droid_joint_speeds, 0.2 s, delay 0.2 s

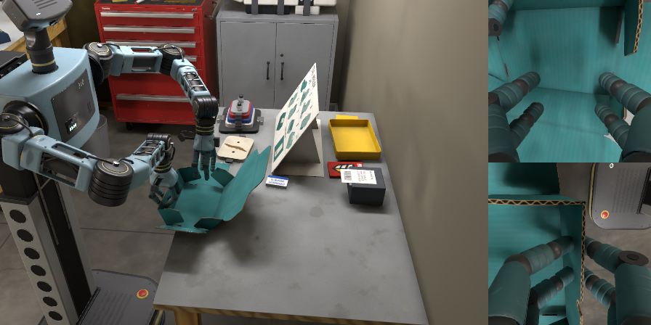R joints 75 10 -104 101 71 -76 -86, 340 39 854, 1 0 -100, -100 -2 -1, 0, tips 19 -2 128, 19 11 130, -19 12 130, -19 -1 128. L joints 68 54 -85 109 82 -70 -35, 436 154 905, 0 -25 -97, -1 97 -25, 57, tips 19 36 131, 19 -37 131, -19 -37 131, -19 36 131. Torso joints 746. Base. Camera 824 -1050 1826, -17 80 -58, 98 20 -1

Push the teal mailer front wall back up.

[0.07, 0.45, -0.05, 0.24, 0.01, 0.06, -0.32, 1.00, 0.000, 0.000, 0.000, 0.000, 0.000, 0.000, 0.000, 0.000, 0.000, 0.000, 0.000, 0.000, -0.45, -0.03, 0.30, -0.28, 0.80, 0.58, -0.78, 0.50, 0.000, 0.000, 0.000, 0.000, 0.000, 0.000, 0.000, 0.000, 0.000, 0.000, 0.000, 0.000, 0.000, 0.000, 0.000, 0.00]
